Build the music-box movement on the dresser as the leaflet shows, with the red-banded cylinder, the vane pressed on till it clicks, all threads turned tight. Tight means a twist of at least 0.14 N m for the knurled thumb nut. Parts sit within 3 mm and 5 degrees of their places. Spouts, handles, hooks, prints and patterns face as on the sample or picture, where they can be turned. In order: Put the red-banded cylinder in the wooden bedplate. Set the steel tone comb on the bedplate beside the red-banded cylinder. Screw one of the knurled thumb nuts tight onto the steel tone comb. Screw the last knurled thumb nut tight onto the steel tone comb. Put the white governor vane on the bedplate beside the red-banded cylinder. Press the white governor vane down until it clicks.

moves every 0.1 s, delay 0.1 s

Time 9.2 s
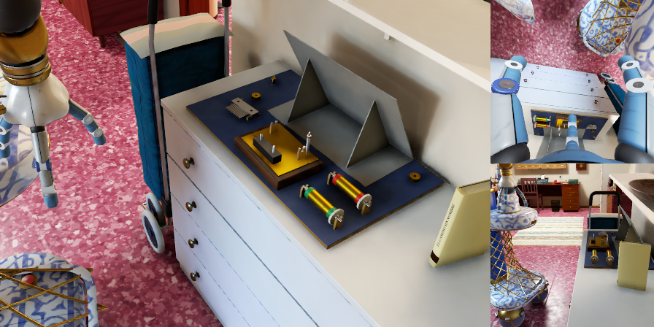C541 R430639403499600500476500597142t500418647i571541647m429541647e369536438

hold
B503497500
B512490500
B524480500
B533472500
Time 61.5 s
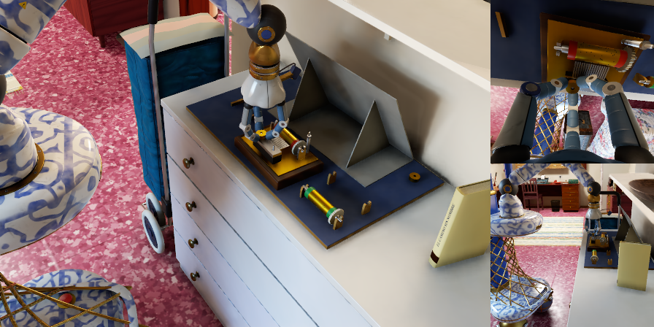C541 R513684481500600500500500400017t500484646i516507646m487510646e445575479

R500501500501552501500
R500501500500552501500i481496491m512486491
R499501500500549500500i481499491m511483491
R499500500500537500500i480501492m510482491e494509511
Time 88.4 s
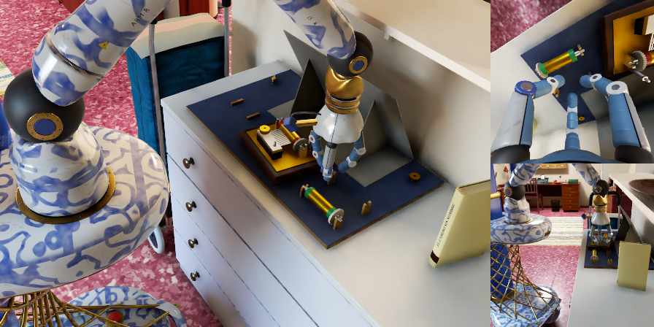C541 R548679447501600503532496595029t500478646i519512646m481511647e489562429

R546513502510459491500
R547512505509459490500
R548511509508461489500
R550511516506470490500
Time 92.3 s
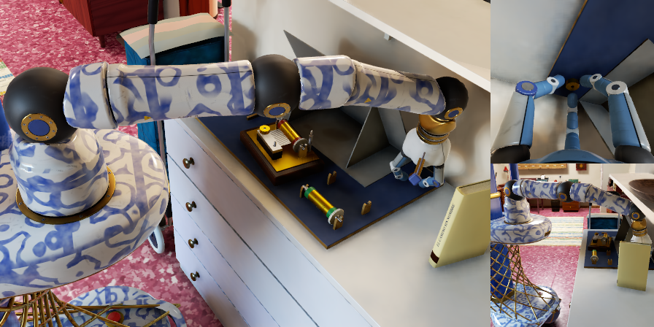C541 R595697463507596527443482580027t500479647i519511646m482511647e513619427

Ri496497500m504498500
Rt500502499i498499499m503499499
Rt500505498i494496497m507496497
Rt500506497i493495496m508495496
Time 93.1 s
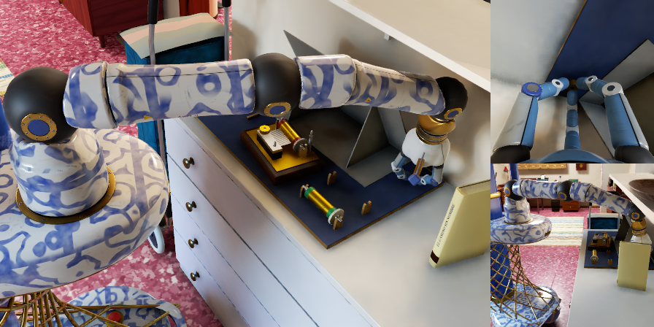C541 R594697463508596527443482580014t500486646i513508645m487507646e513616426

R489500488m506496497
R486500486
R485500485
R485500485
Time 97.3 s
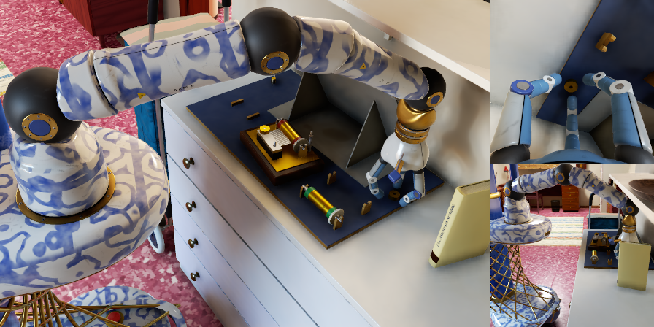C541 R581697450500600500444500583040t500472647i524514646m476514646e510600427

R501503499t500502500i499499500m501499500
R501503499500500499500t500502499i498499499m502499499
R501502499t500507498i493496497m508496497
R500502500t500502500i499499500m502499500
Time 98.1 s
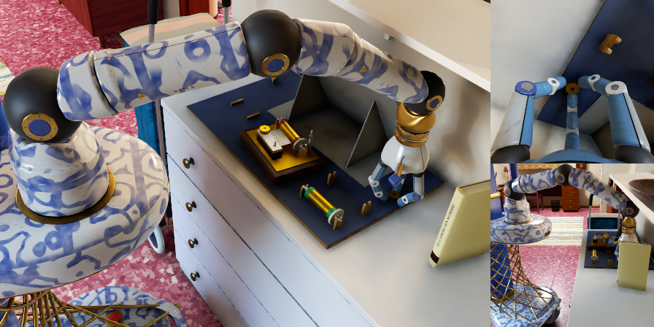C541 R581698449500600500444500583027t500478646i518510645m482511646e511601427

hold
Rt500499500i503502502m498501501
Rt500501499
Rt500504499i501500501m500499500
Rt500506500i497498501m504498501
Rt500505500m504498500
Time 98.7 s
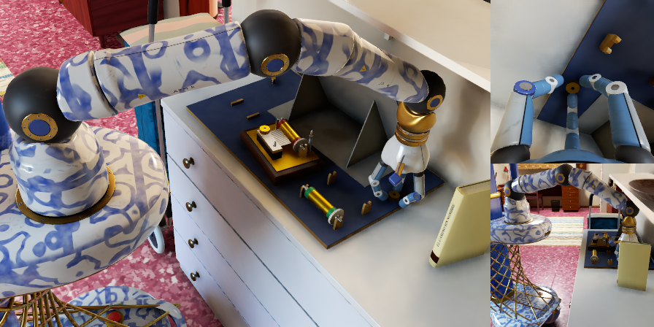C541 R581698449500600500444500583028t500477647i519511646m481511646e511601427

Rt500500499i496498500m504497500
Rt500503499i498499499m503498499
Rt500507497i494496496m507496496
Rt500507497i493496496m507496496
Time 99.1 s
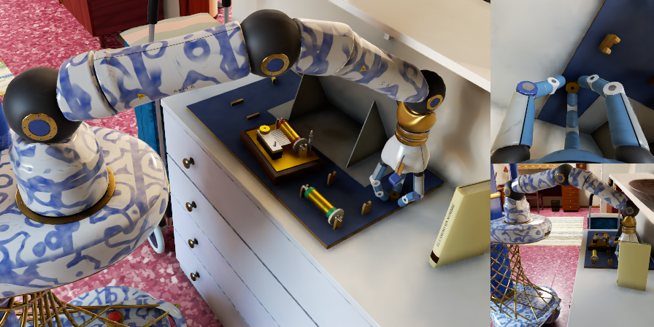C541 R581698449500600500444500583022t500479646i516509646m484509647e511601427

Rt500506497i492496496m507496496
Rt500506498i492496497m508496497
Rt500507498i491495496m509495496
Rt500508497i490495495m510495495
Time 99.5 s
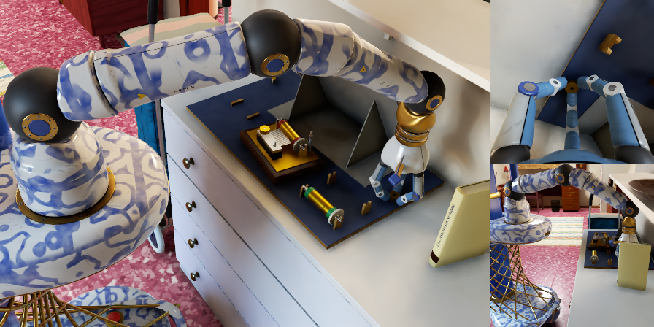C541 R581698449500600500444500583018t500482645i515508645m486508645e511601427

R499500501t500509496i489494494m511494494
R495498501500499500500i488493494m512493494
R489495500500498500500t500510496i487493493m513493493
R476491499499490500500t500511495i486492492m514492492
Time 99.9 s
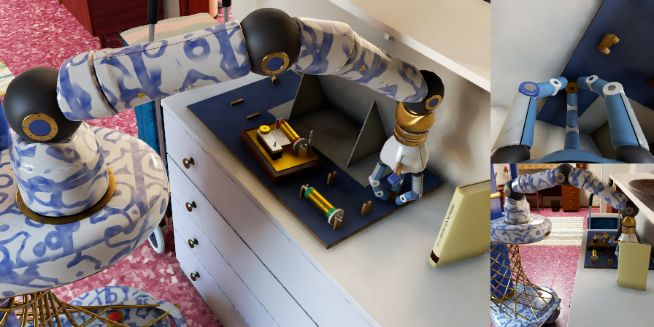C541 R580698450501600500443500582017t500483645i514508645m486508645e510597427

R464488500499480499500
R457484501499470499500
R453481502498462499500
R452480504498458499500
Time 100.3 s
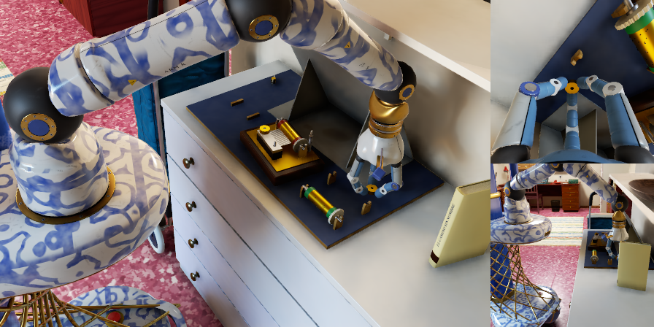C541 R564692450503600499418503558017t500483645i514508645m486508645e502578423

R453478508498457500500
R455477513498457501500
R457477517498458502500
R457479525499467503500
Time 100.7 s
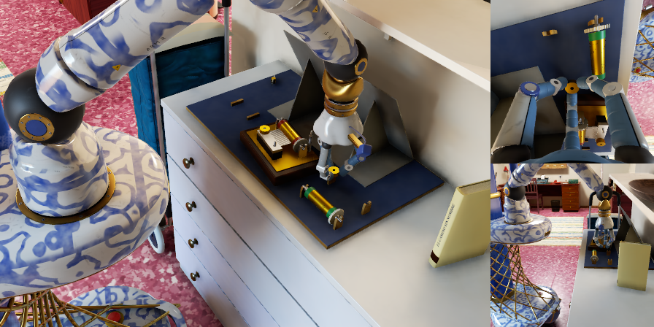C541 R544683455504600499400504497017t500483645i514508645m486508645e491564420

R456482533500478503500
R458491535500489503500
R463499531500496503500
R474505522
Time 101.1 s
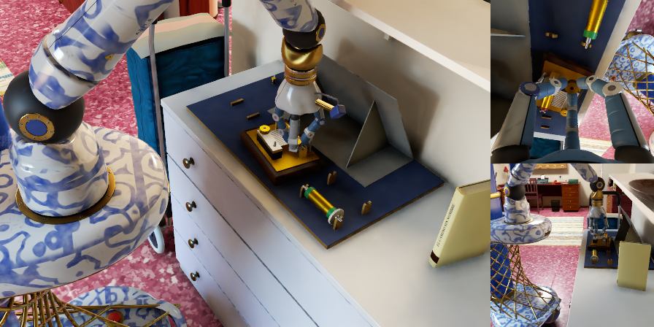C541 R527677467502600499405502469017t500483645i514508645m486508645e486559423

R484507512
R492505505501501501500
R498501502
hold
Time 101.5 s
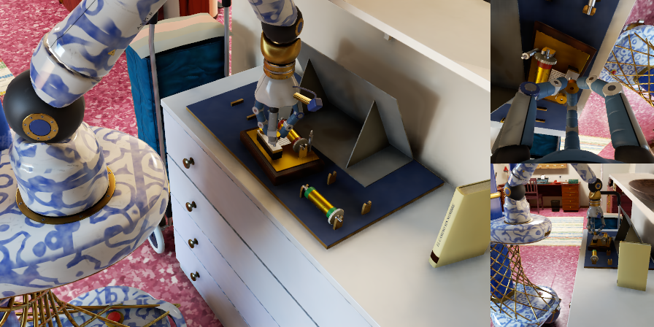C541 R519679473500600500405500469017t500483645i514508645m486508645e485559427

hold
hold
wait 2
R500501500i486493493m514493492
R501503500
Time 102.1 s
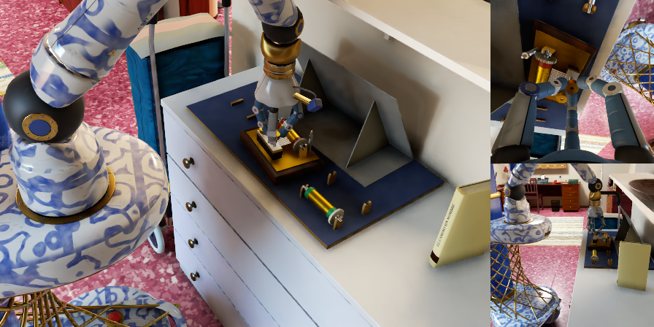C541 R519679473500600500405500469017t500483645i514508645m486508645e485559427

R502504500
R501504501
R500504501
R500504500
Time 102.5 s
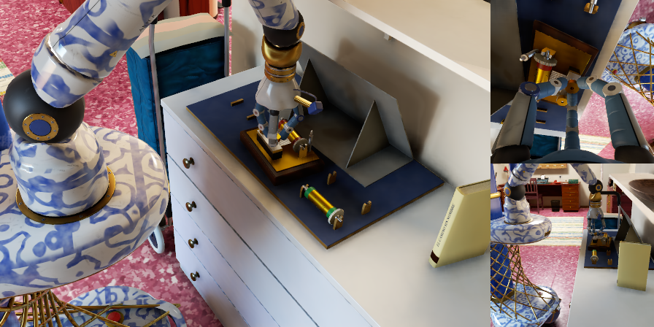C541 R520681474500600500405500469017t500483645i514508645m486508645e487560428

R500503500
R500503500
R500504500
R500503500
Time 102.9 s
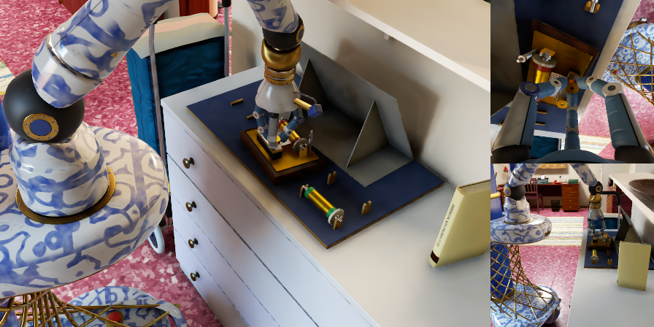C541 R520683474500600500405500469017t500483645i514508645m486508645e487561428

R500503500
R500503499
R500503499
R500500500
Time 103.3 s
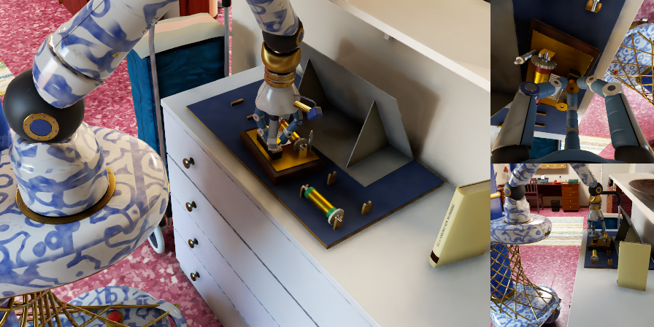C541 R520684474500600500405500469017t500483645i514508645m487508645e488561429

R500499500
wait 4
R500500499500522500500
R501500499500545500500m513493493
R501500500500553500500
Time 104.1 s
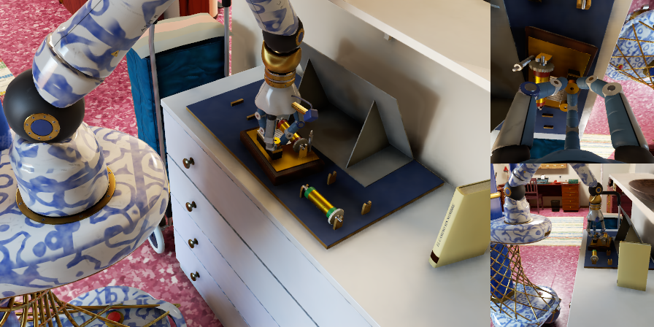C541 R520684474500600500400500491017t500483645i514508645m486508645e487561430

R501500500500553500500
R500500500500553501500
R500500499501553501500
R500500499500553500500
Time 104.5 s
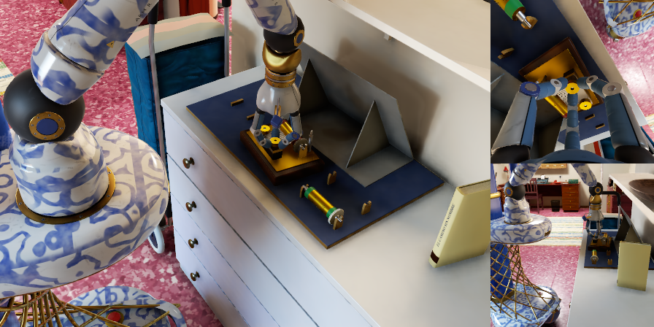C541 R520684474500600500432500573017t500484645i514508645m486509645e482559437

R500501500500553500500
R500501500500553500500t500509496i487493493m513492493
R500500500500553501500
R500500500500553501500
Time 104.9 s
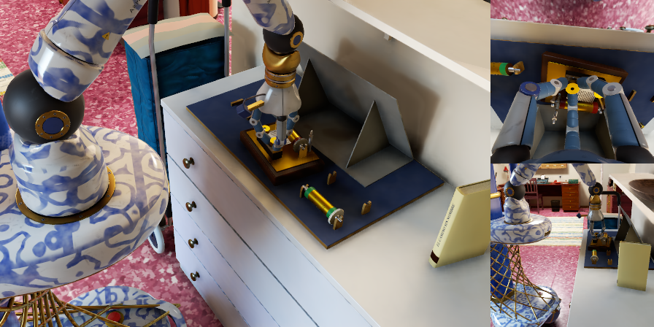C541 R520684474500600500496500600017t500484645i514509645m486509646e479558441

R500501500500553500500
R500501500500553500500e489501517
R500501500500553500500
R500501500500553500500
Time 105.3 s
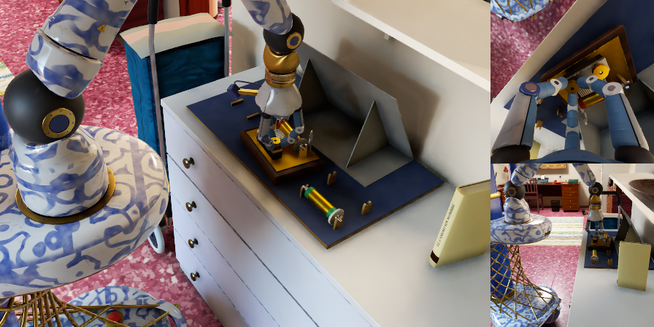C541 R520684474500600500576500565017t500484645i514508645m487509645e474558450

R500501500500553501500
R500501500500553501500
R500501500500553500500
R500501500500553500500
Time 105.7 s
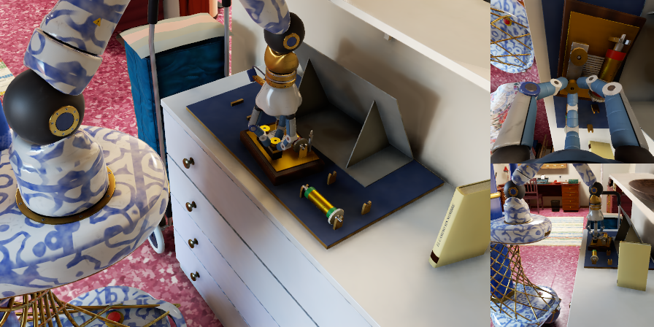C541 R520684474500600500600500500017t500484645i514508645m487508645e471559454

R500501500500553500500
R500501500500552500500
R500501500500553500500i486495493m512492493
R500501500500553500500e489508518
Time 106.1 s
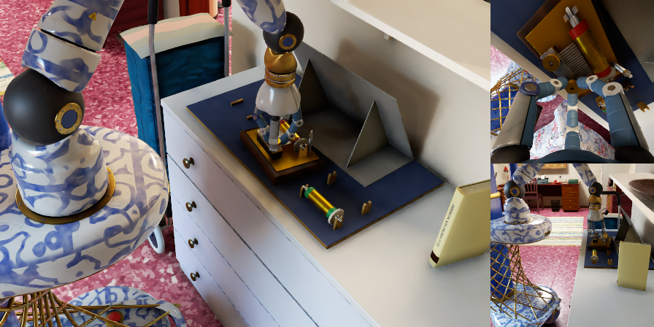C541 R520684474500600500569500428017t500483646i514508645m486508645e467561460

R500501500500553500500
R500502500500553500500
R500501500500553500500
R500501500500553501500
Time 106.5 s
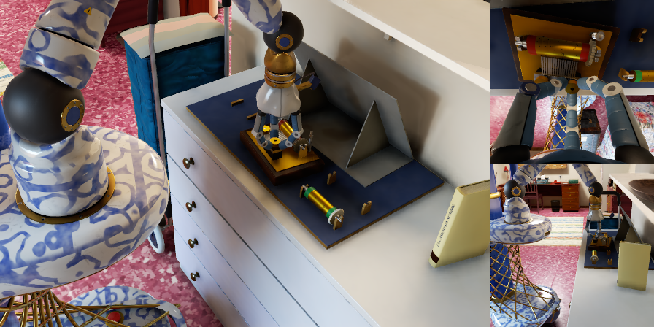C541 R520684474500600500496500400017t500483646i513509645m486508645e462564467

R500502499500553501500
R500502499500553500500i488493493m513493493
R500502500500553500500t500507497i491495495m510495495e489513516
R500502500500553500500t500502499i497498499m504498499
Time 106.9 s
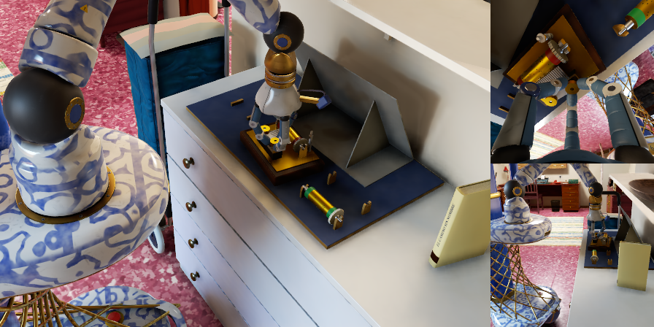C541 R520684474500600500425500434017t500484645i513509645m486508646e458568473

R500502500500549500500t500499500i500501500m499500500
R500502499500531501500t500498500i500501500
Rt500498500i501501500m498500500
Rt500498500i501501500m498500500
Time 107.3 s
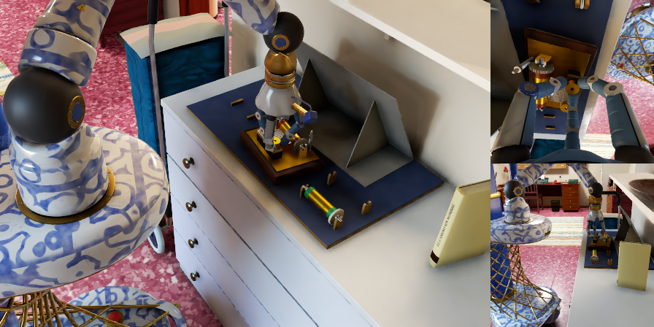C541 R520684474500600501401500486021t500482646i515510645m485510646e455573479

Rm498500500
R499501500499496500500i501502500
R499499500499477500500m498500500
R499497500500457500500i501502500m498500500
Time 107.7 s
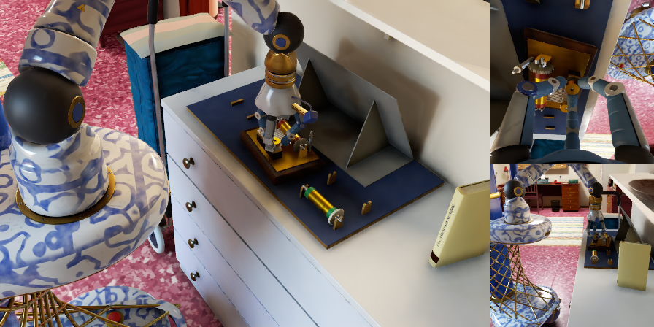C541 R520684474500600500404500472023t500480646i516511645m483510645e455572478

R500496500500448500500t500499500i501500500
R500497500500446499500i502500501m499501501e507488487
R500498500500447500500t500498501i502500501m499501501
R500499499500447500500i502500501m499501501
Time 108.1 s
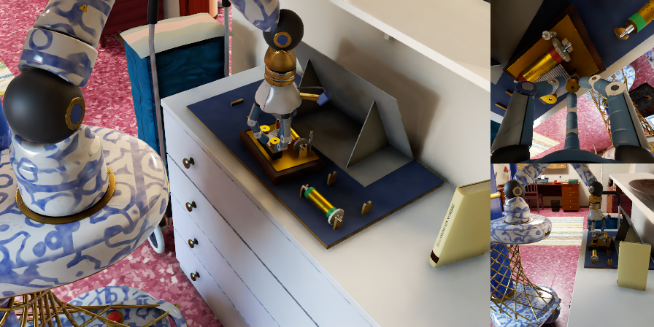C541 R520683474500600500444500417026t500479646i517511646m482510646e458567473

R500499500500447500500
R500499500500447500500
R500500500500447499500i501500500
R500500500500447500500
